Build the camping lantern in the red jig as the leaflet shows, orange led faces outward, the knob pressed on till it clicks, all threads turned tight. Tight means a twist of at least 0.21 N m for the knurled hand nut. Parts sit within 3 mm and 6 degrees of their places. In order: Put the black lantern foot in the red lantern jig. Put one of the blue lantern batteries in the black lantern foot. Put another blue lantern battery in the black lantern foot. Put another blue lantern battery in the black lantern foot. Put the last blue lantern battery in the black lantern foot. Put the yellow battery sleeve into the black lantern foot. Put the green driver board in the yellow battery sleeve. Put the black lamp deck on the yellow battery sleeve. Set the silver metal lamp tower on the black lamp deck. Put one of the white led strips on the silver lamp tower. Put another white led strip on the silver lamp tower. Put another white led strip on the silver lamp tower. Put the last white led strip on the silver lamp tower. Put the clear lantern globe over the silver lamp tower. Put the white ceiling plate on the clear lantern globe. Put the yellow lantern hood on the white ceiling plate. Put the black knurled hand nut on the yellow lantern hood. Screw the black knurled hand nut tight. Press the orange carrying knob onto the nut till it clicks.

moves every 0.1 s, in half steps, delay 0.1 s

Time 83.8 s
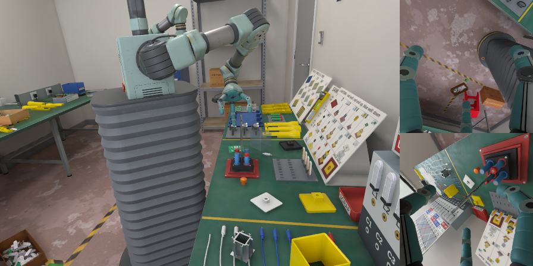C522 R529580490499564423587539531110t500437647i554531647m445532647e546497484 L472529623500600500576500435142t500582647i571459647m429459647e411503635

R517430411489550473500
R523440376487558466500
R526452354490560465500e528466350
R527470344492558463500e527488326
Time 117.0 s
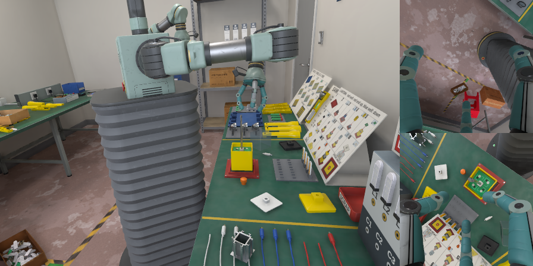C522 R547571483482590461506541591072t500455647i538521647m462521647e557513436 L472529623500600500576500435142t500582647i571459647m429459647e411503635

R635552569529490489500e506540543
R630564568527490489500
R626574566527490489500t500498500
R620584563527490489500
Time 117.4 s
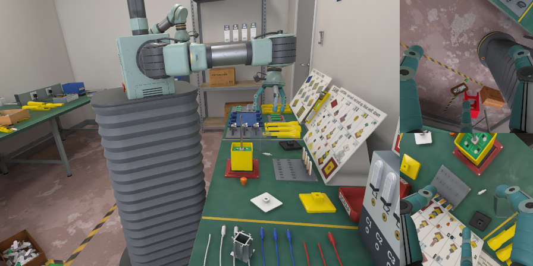C522 R570579496488596475502525597107t500439647i554531647m447531647e557517441 L472529624500600500576500435142t500582647i571459647m429459647e411503635

R614594560528490487500
R605610553526490487500
R592622546524492486500
R571630534521492488500
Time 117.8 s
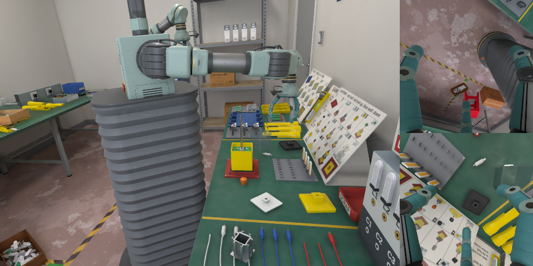C522 R589595506494599489498511599108t500438647i554531647m447531647e556528451 L472529623500600500576500435142t500582647i571459647m429459647e411503635

R548626523519494490500
R527608513
R512580505509496495500
R502548502
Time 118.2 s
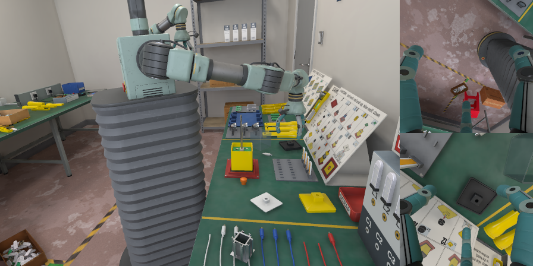C522 R598615511498600498495501600108t500438647i554531647m447531647e553541459 L472529623500600500576500435142t500582647i571459647m429459647e411503635

R498522498
hold
hold
hold
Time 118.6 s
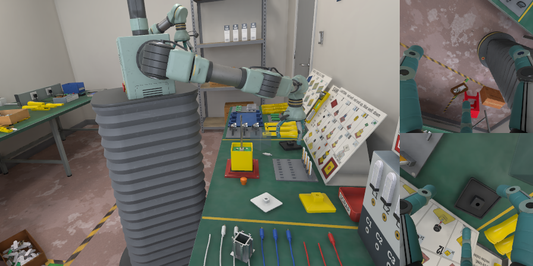C522 R598620511500600500494500600108t500438647i554531647m447531647e551545460 L472529623500600500576500435142t500582647i571459647m429459647e411503635

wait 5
R498514500500502500500
R500532502
R500550502
R500556502
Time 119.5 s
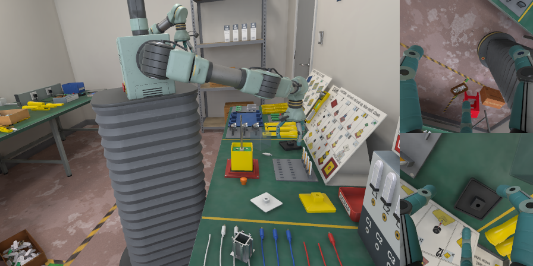C522 R598622512499600500494500600108t500438647i554531647m447531647e551546462 L472529623500600500576500435142t500582647i571459647m429459647e411503635

R498550500
R496540498
R496522498
hold
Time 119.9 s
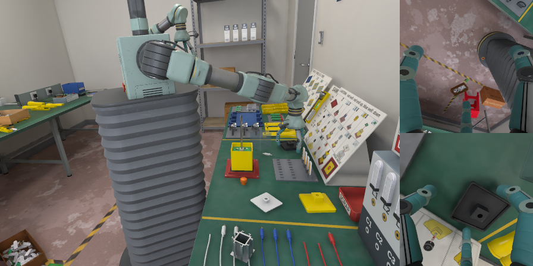C522 R598631512499600500495500600108t500438647i554531647m447531647e548551468 L472529624500600500576500435142t500582647i571459647m429459647e411503635

hold
hold
Rt500506500i497498500m503498500
Rt500507500i490494500m509494500
hold
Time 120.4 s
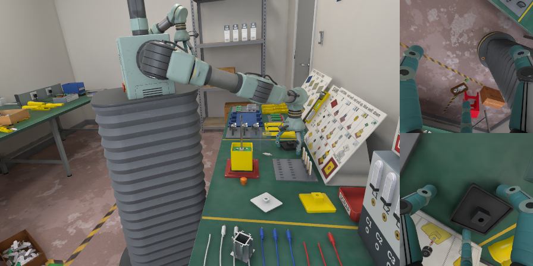C522 R598632512499600500495500600107t500439647i554531647m447531647e547551469 L472529623500600500576500435142t500582647i571459647m429459647e411503635

Rt500499500i499500500m500499500
Rt500501500i496499500m504499500
Rt500503500i494498500m507498500
Ri493497500m507497500
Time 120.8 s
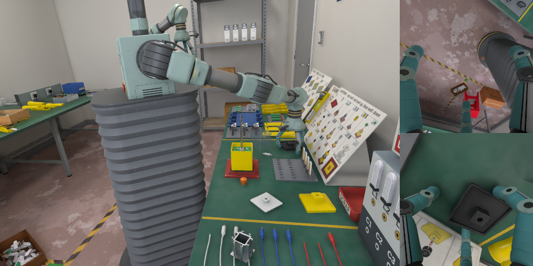C522 R598632512500600500494500600097t500444647i549527647m451527647e547551469 L472529623500600500576500435142t500582647i571459647m429459647e411503635

Rt500506500i491496500m509496500
hold
hold
hold
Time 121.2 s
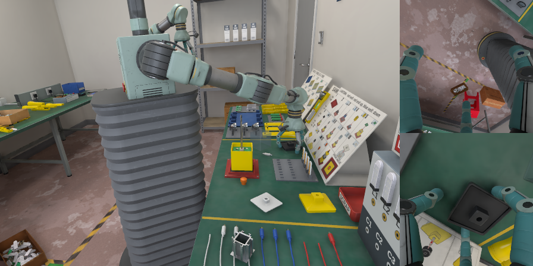C522 R598632512500600500495500600090t500450647i548525647m452525647e547551469 L472529623500600500576500435142t500582647i571459647m429459647e411503635

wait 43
R496494496
hold
hold
hold
R494474495
R492450495500498498500
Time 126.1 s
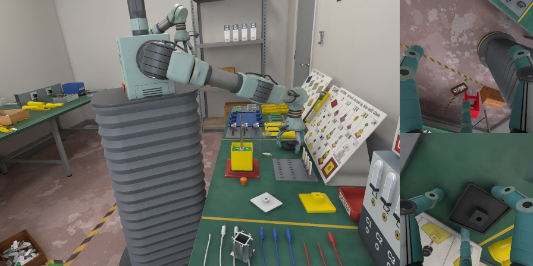C522 R598632512500600500495500600090t500450647i548525647m452525647e547551469 L472529623500600500576500435142t500582647i571459647m429459647e411503635

R489416493500490498500
R481392488502482500500
R470370483502474500500
R456362475500468502500
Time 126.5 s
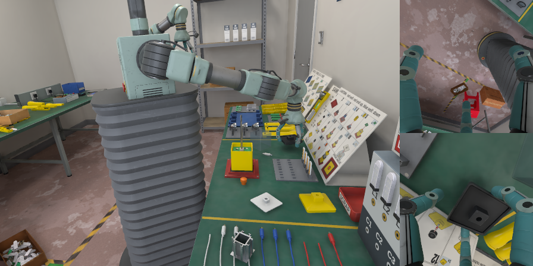C522 R597622512501600500490500600090t500450647i548525647m452525647e551546460 L472529623500600500576500435142t500582647i571459647m429459647e411503635

R439362469500464502500
R427368464500460502500
R414376457500456502500
R405384452500454502500
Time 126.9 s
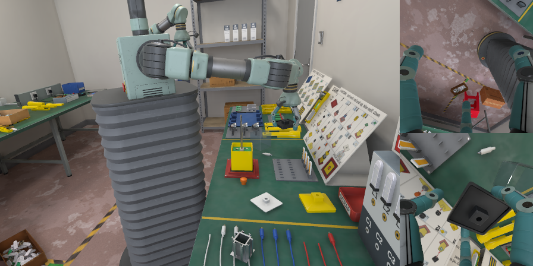C522 R591602508501600500474500597090t500450647i548525647m452525647e556533445 L472529623500600500576500435142t500582647i571459647m429459647e411503635

R395396447500452502500
R387406444500450502500
R382416441498448502500
R376422439498446502500
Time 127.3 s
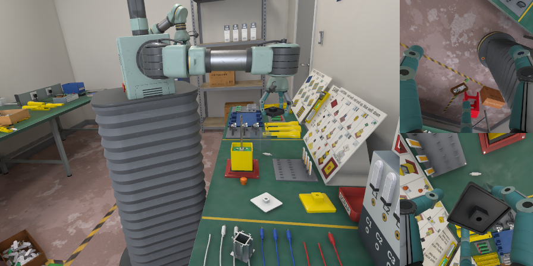C522 R573581499501600500447500585090t500450647i548525647m452525647e556522430 L472529623500600500576500435142t500582647i571459647m429459647e411503635

R372432436498446502500
R370442436500444502500
R366452433500440502500
R366464433500436504500
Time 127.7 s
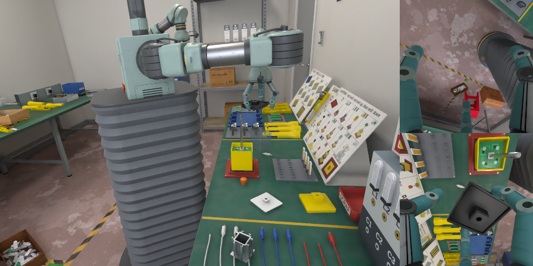C522 R552570489501600500424501565090t500450647i548525647m452525647e553514419 L472529623500600500576500435142t500582647i571459647m429459647e411503635

R376482439498434504500
R395502447498436504500
R427520464500450502500
R458530479500466502500
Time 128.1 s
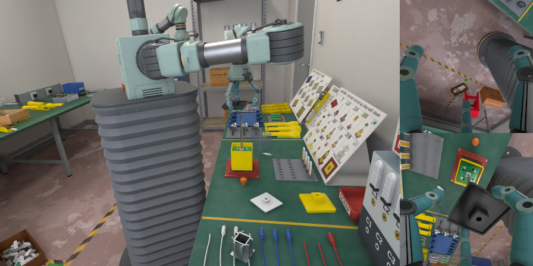C522 R534566480501600499407501537090t500450647i548525647m452525647e551511412 L472529623500600500576500435142t500582647i571459647m429459647e411503635

R481526492
R492514495500492502500
hold
hold
